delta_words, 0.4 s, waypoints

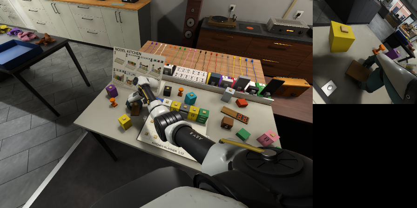R -139 680 528, 0 100 0, -100 0 3, 47, tips 15 16 124, 24 78 125, 6 78 125, -10 40 60, -21 40 54. Base. Head -24 50. Camera 695, 0 77 64, 100 0 0

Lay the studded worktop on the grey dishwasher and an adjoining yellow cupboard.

R right 22 up 43 near 5 cw 7 close 15t503532491i498482497m499483495r500501498l500502497 B500500500
